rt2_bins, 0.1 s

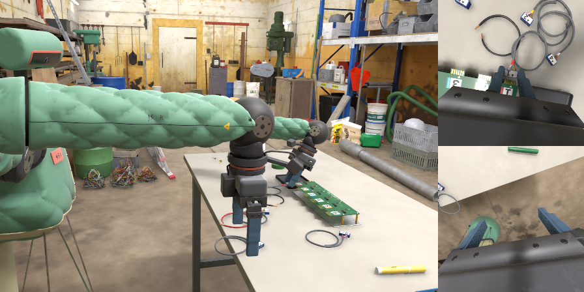R 637 -625 185, 0 0 -100, 0 -100 0, 110. L 954 -10 50, -45 -3 -89, -8 100 0, 29. Camera 488 -1224 507, 16 96 -25, 99 -16 2

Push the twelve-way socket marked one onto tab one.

0 128 128 128 128 128 128 0 129 129 128 127 128 127 255
